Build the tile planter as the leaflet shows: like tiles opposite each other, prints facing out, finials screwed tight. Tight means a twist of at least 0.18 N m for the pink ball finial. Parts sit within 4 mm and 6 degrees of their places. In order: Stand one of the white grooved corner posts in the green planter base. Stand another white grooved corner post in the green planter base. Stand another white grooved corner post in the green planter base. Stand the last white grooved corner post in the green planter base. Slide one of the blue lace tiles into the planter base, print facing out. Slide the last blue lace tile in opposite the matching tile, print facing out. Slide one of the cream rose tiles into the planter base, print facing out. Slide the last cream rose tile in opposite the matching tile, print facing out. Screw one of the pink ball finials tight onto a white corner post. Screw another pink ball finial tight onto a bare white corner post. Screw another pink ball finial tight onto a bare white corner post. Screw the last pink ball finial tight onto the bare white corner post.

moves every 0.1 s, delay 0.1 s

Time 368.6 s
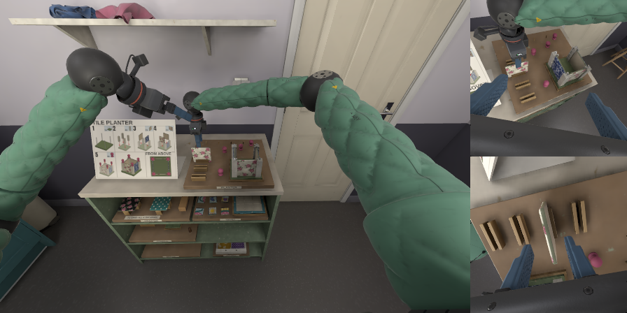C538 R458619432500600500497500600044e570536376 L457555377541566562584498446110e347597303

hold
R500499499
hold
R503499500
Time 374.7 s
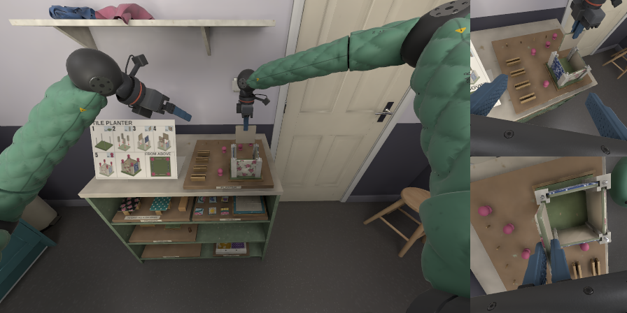C538 R516597431500600500502500400008e613502357 L456555378541566562584498446110e346597303

hold
hold
hold
hold
R500498499
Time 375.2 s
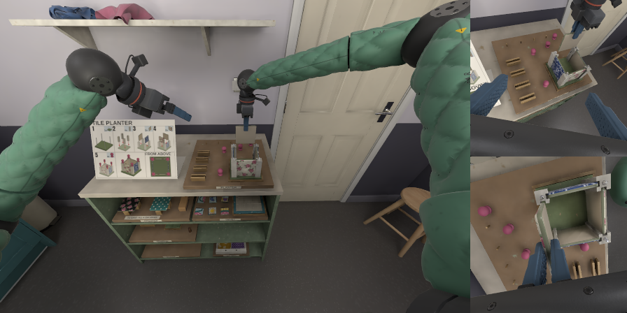C538 R516597431500600500502500400008e613502357 L456555378541566562584498446110e346597303

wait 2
R500499498
R500501498
R500502499500501500500
R501503499
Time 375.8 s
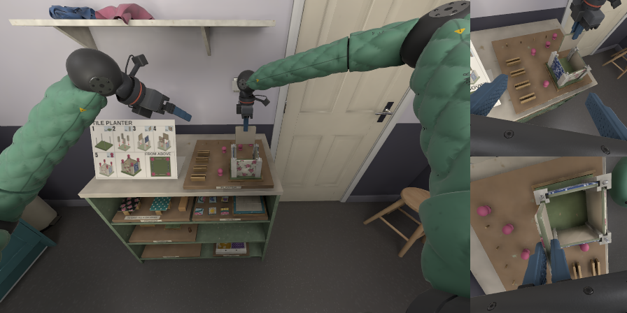C538 R516598431500600500502500400008e613503357 L456555378541566562584498446110e346597303

R501503499
R500503499
R500502499
R500503498
